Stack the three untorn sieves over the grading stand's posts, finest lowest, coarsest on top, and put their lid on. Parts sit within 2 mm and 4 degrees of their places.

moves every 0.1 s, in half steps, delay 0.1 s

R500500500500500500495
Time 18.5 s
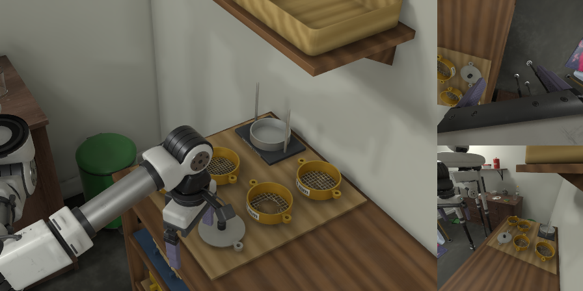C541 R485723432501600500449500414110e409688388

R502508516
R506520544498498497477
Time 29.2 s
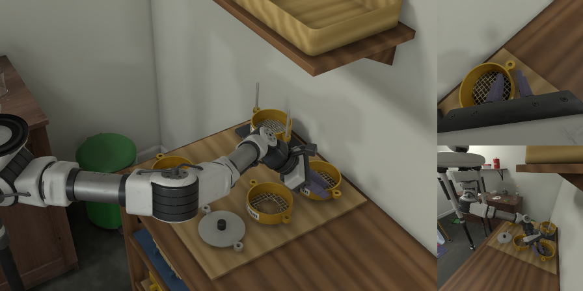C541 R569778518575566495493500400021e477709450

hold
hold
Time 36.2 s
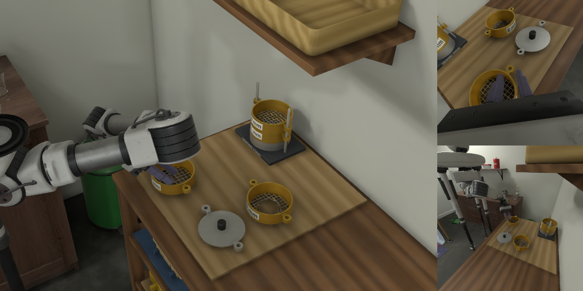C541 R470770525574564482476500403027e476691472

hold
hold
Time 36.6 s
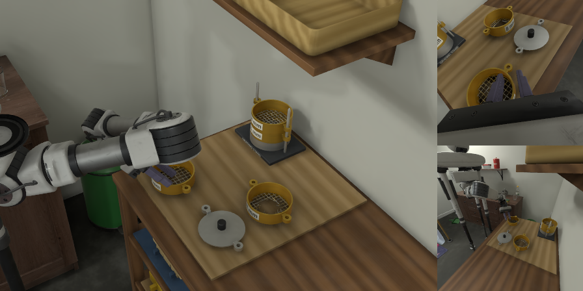C541 R469771524574564481476500403027e476691473

R497546502500502500472
R497550502
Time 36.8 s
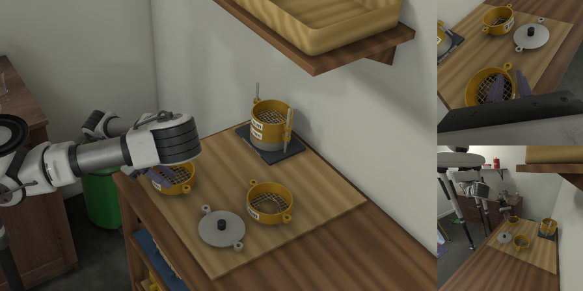C541 R469774524574564481476500403027e477692473

R500536503
R500518500
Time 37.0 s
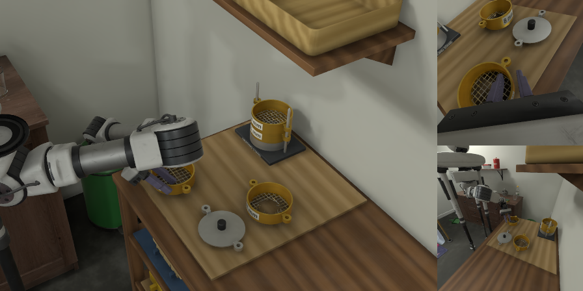C541 R469779524574564481475499403027e478696476

hold
hold
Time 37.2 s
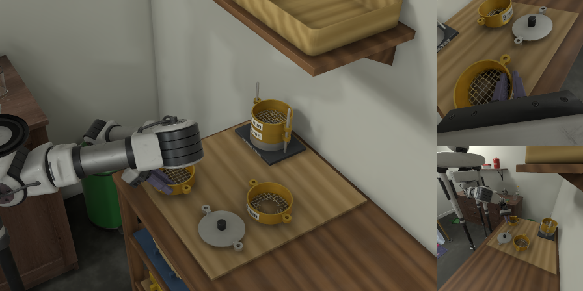C541 R469780524574564481475500403007e478698477

R500500500
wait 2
R517478509
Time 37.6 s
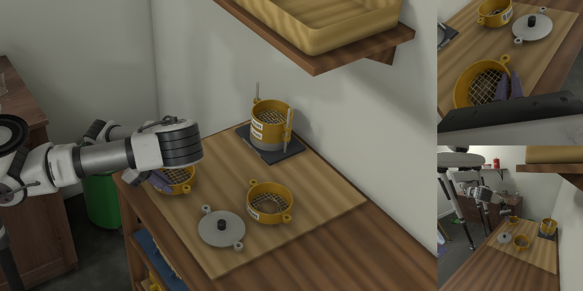C541 R469780524574564481475500403007e478698477

R537456522
R560440535
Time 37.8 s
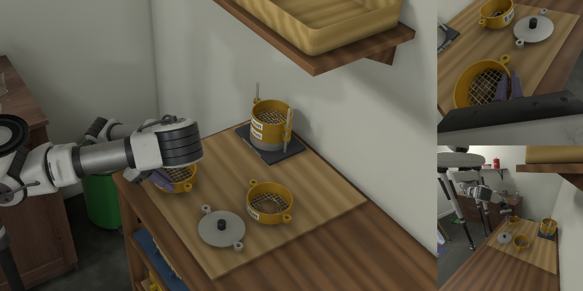C541 R471777526574564481475499403007e478697476

R574436544
R584436549
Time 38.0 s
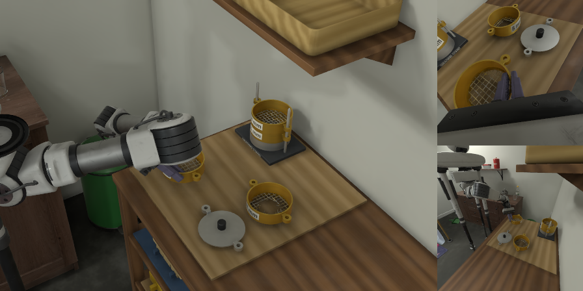C541 R478771530574564480475499403007e477692474

R585438551
R585442551e490468500
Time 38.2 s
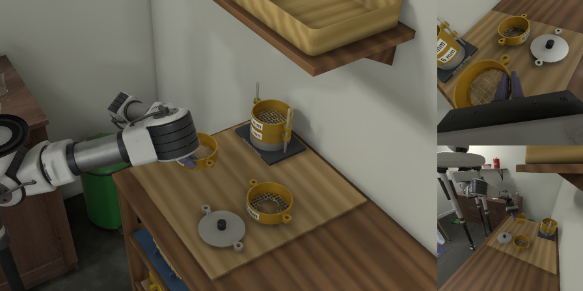C541 R487765535574565480475499403007e475688472

R588442551e491472507
R589444553e493480513
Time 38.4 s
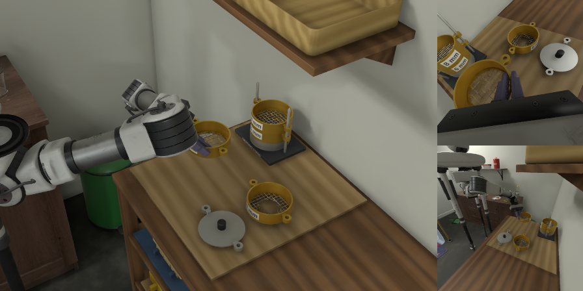C541 R496759540574564480475499403007e474685472

R589446553e495488519
R588450555e496492528
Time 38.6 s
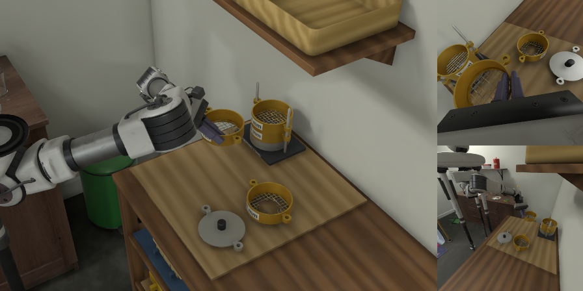C541 R505753545574564480475499403007e474683473

R590454557503500500500
R590458557
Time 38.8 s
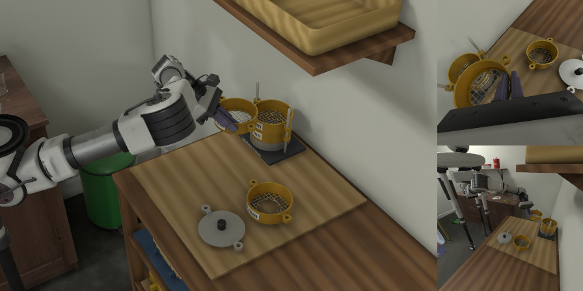C541 R514748551574564480475499403007e473682476

R591462556
R582470550
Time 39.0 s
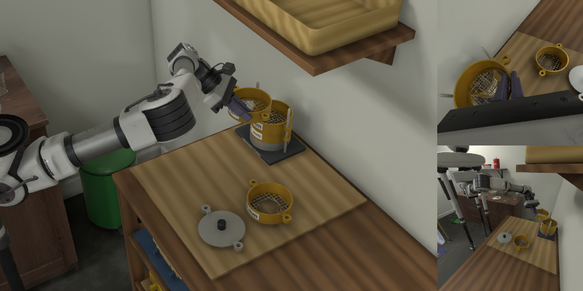C541 R524744557573565480474500403007e473682480

R569478543
R546488530
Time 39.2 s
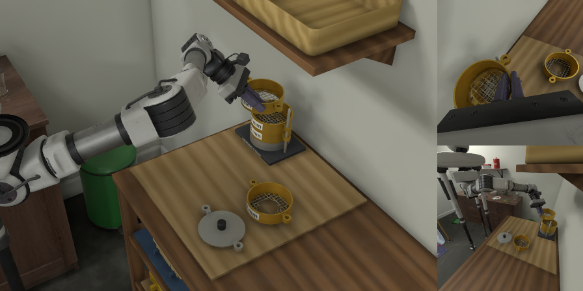C541 R532741562573565480474499403007e473684485

R528494516
R513500507
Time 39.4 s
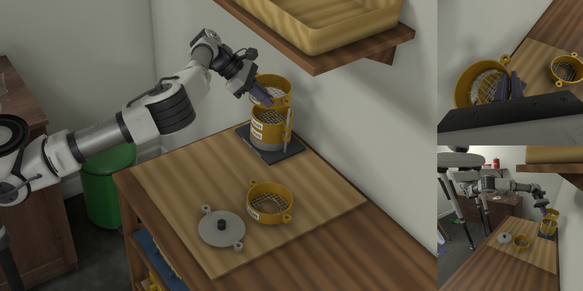C541 R536740565574565480475500403007e473685489

R506500505
hold
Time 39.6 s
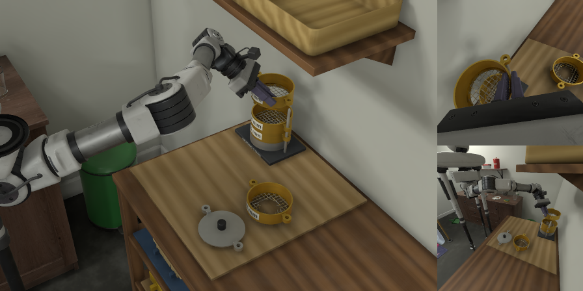C541 R538740565574564481475500403007e473686490

hold
R500500500
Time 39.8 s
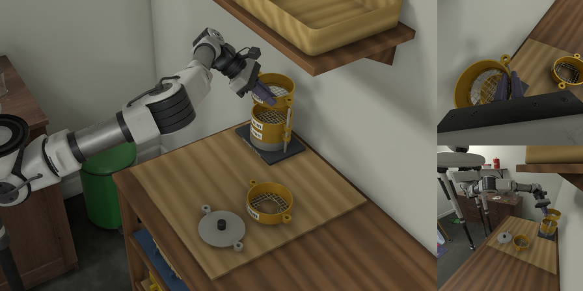C541 R538740565574564481475500403007e473686490

hold
R500502500
R502508499
R503516500500498497500
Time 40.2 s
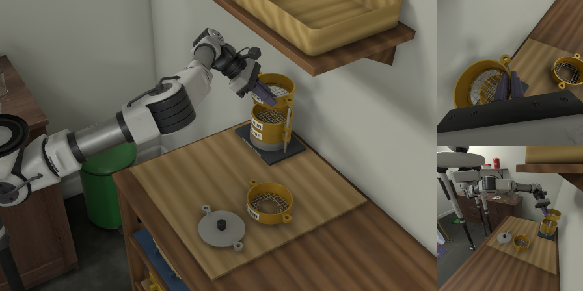C541 R538740565574564481475500403007e473686490

R503522500
R502526499
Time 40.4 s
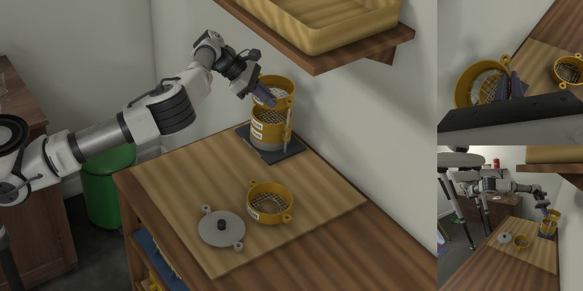C541 R538742565574564481475500403007e473687490

R500532500
R500538500
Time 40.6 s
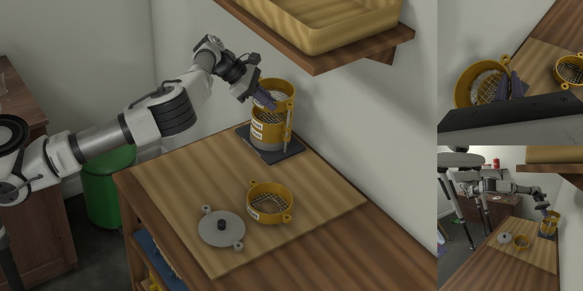C541 R538745565575563481476500403007e474688490

R498538501
R500532500
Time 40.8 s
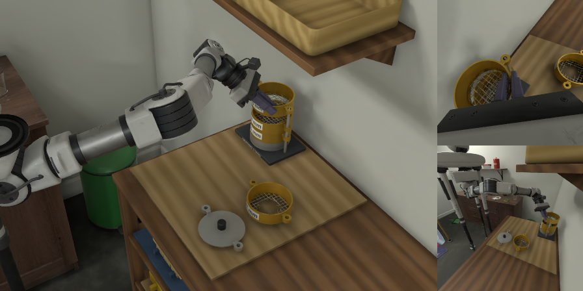C541 R538749565575564481476500403007e474690491

R500524500
R500516500
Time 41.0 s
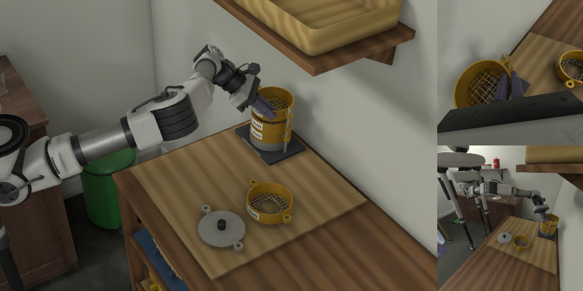C541 R538752565575563481476500403007e475692491

hold
hold
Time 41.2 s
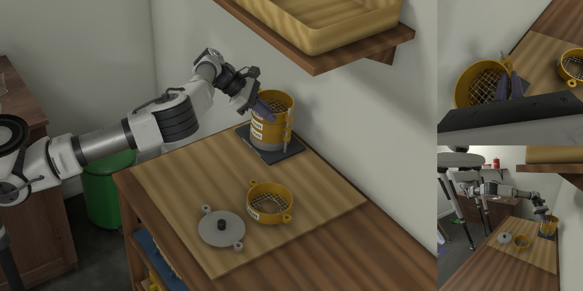C541 R538754565575564481476500403007e475693491

hold
R500500500500500500521
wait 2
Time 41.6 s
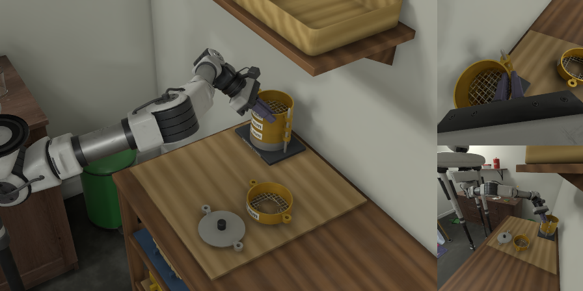C541 R538755565575564481476500403007e475693491

hold
hold
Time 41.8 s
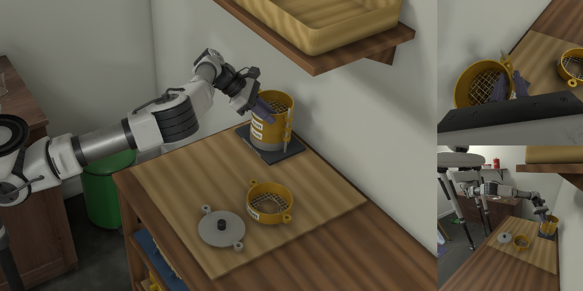C541 R538754565575564481476500403025e475693491

hold
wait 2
R494472489
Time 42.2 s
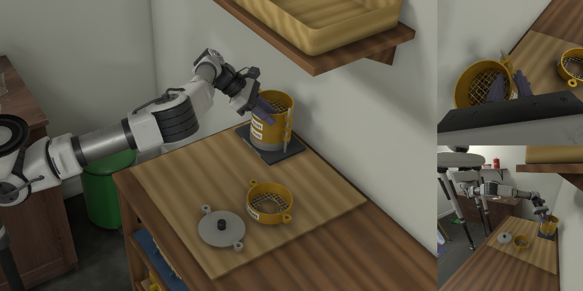C541 R538755565575564481476500403028e475693491

R488446474500500500504
R474440444500492500500
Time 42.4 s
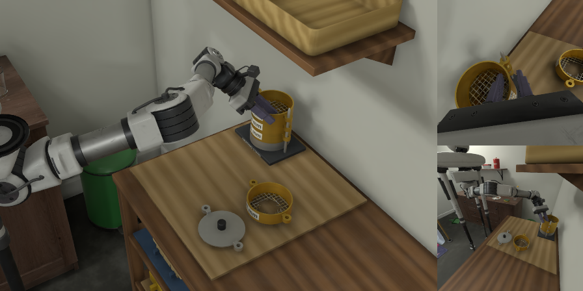C541 R538751564575563481476500403028e475692490

R462462418499484498509e500468386
R457494405499476498500e501490360
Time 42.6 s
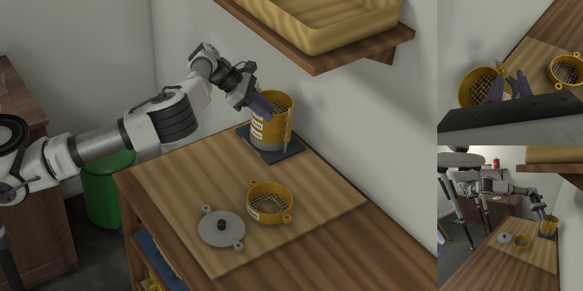C541 R535745558576563484479500402034e474687484

R455524403499470498505e498522350
R455542406499468498500e487526353
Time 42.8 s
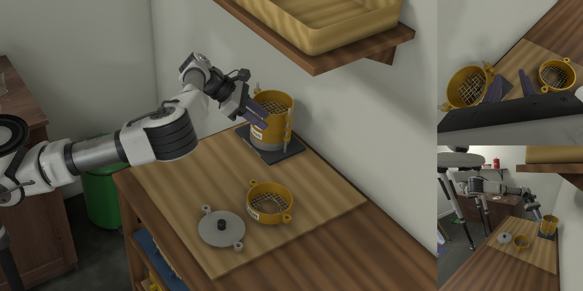C541 R530745548577563491489500401042e475686470

R453552410500466497504
R453554410500466497500
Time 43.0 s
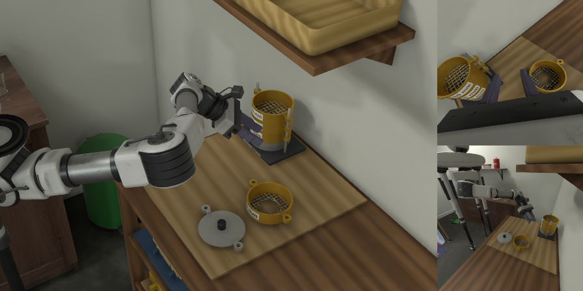C541 R525750538578562500500500400046e474689455

R452554408499468498500
R453550407500468500500
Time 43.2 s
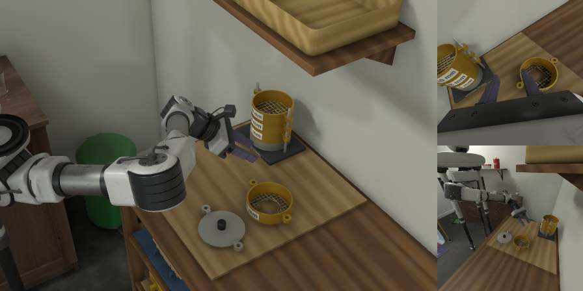C541 R520755529578561510513500401046e470690441

R453546407500468500500e423506375
R452544406500468500500e408504379
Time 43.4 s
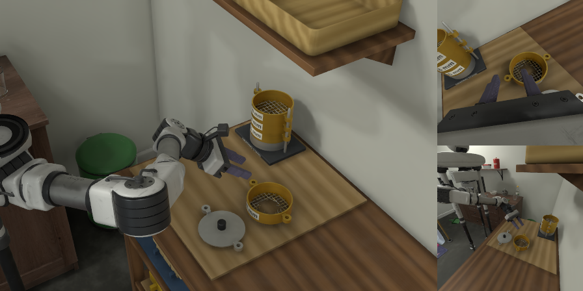C541 R515760519577561519524500403046e464691428

R452540406499468498500e394518380
R455536413500474500500e390538388
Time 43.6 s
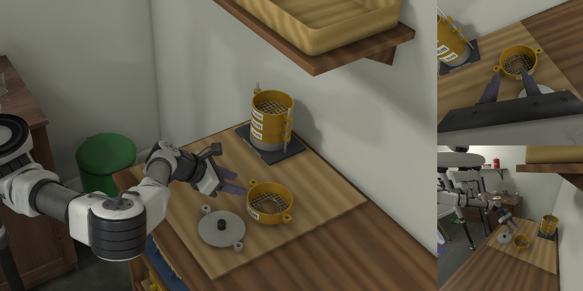C541 R510765510574561528535500406046e455692415

R462530425500482500500e399544409
R476524450500490500500e429540441
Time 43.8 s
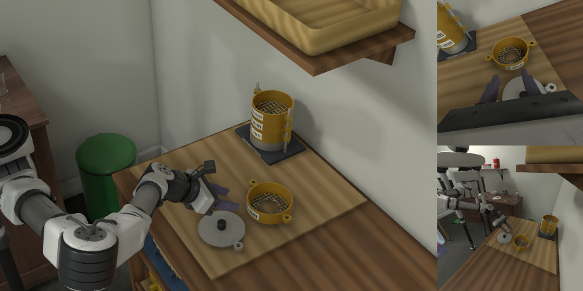C541 R506768501572561534543500410046e444695403

R488518471e459532466
R497512487e482532486
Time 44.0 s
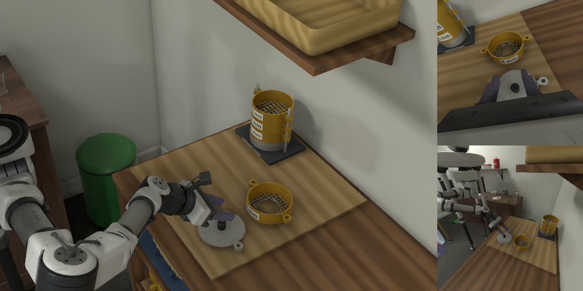C541 R504770496571560537546500411046e436700396

R499510493e489524489
Re495514494
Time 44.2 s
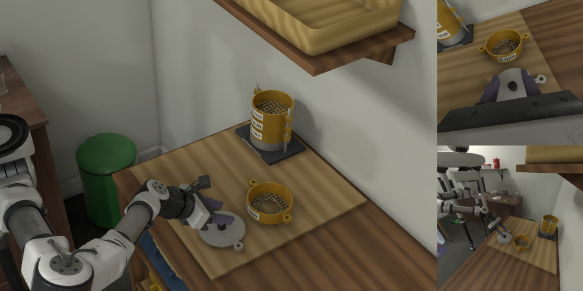C541 R503771495571560537546500411046e433703394

hold
hold
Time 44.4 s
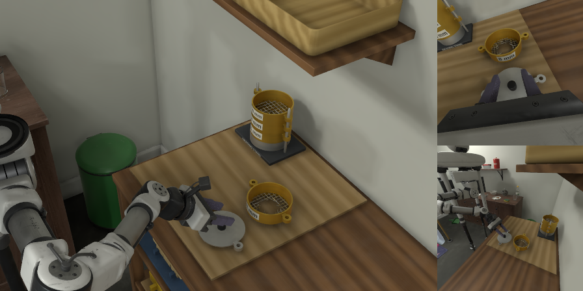C541 R503772495571560537546500411046e433705394

hold
R498522501e498542497
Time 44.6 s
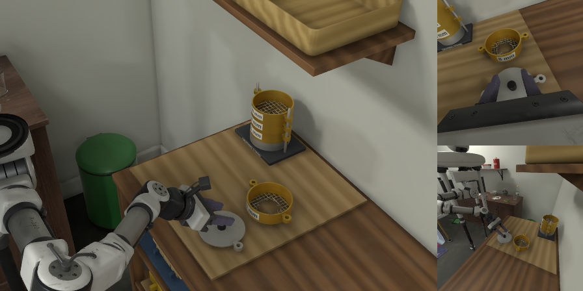C541 R503772495571560537546500411046e433705394

R495542504500500500460e494576492
R497546502500500500460e489582493
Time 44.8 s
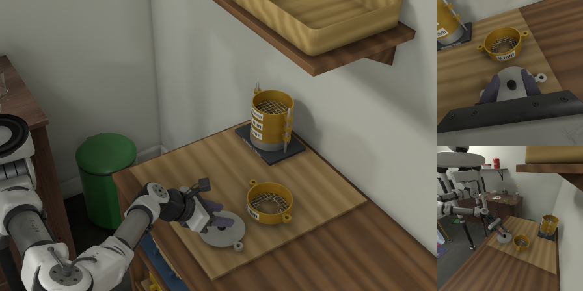C541 R503775495571560536546500411046e433708393

R500532500500500500460e489558496
R500518500500500500460
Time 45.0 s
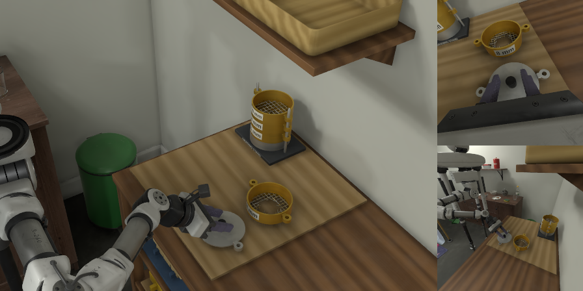C541 R503779496571560536546500411036e432716393

R498506501500500500471
R500502500
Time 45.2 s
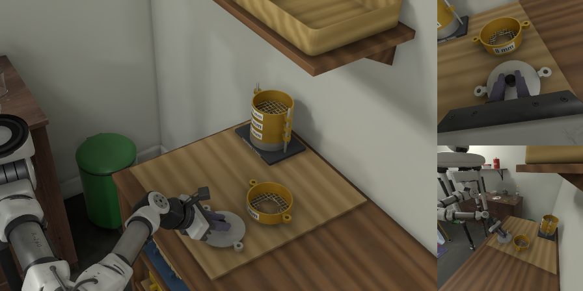C541 R503780496571560537546500411021e431720392

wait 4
R498476514
R498450530
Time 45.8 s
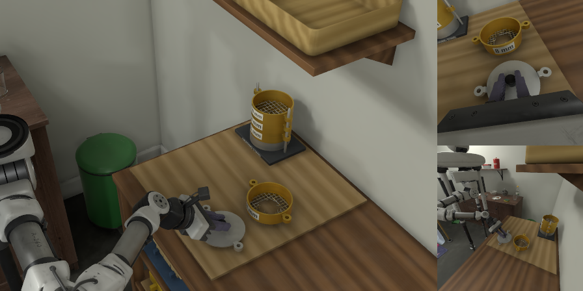C541 R503780496571560536546500411020e431720392

R499430554e555458528
R501426573
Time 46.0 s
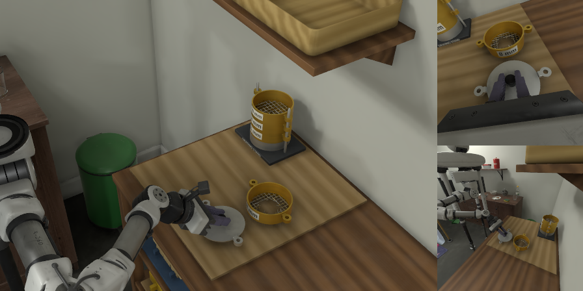C541 R503775498571561536546500411020e433718394

R506430586e585464561
R513434591e585472568
